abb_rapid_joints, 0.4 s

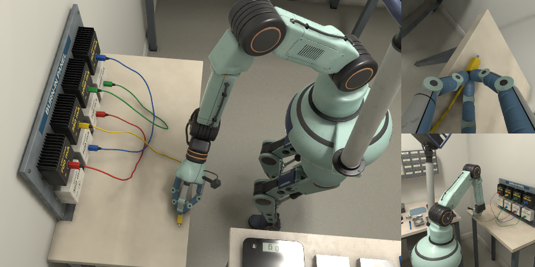R joints -33 43 120 -61 -40 71, 342 419 16, 7 76 -65, 89 25 38, 4, tips 0 -8 147, 10 6 148, -8 6 147. Torso joints 291. Base. Camera 235 813 1147, 9 -50 -86, -97 -23 4
MoveAbsJ [-32.7,42.6,119.5,-60.8,-39.9,71.3], vmax, fine, tool0;
g_MoveTo 3.8;
Set_thumb [0.0,-7.6,146.8];
Set_index [10.1,5.8,147.7];
Set_middle [-8.5,6.0,147.4];
Set_torso [290.8];
Set_base [0.0,0.0,0.0];

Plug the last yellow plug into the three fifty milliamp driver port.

MoveAbsJ [-33.2,42.0,120.2,-58.6,-39.5,70.5], vmax, fine, tool0;
g_MoveTo 0.0;
Set_thumb [0.0,-0.6,143.3];
Set_index [-0.9,-0.5,142.3];
Set_middle [1.0,-0.8,141.9];
Set_base [0.2,0.1,0.0];
